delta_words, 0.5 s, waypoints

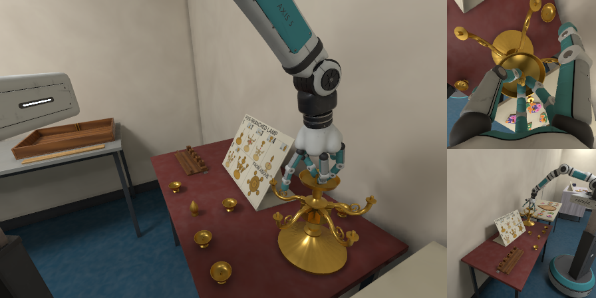R 228 297 480, 18 98 11, 46 1 -89, 11, tips 0 -13 146, 91 -30 145, 8 11 146, -8 11 146, -89 -29 145. Base. Camera 544, -3 40 92, 100 7 0

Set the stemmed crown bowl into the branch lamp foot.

R right 0 tipaway 0 open 3t500498500i500500500m501501500r499502500l499499500 B500500500
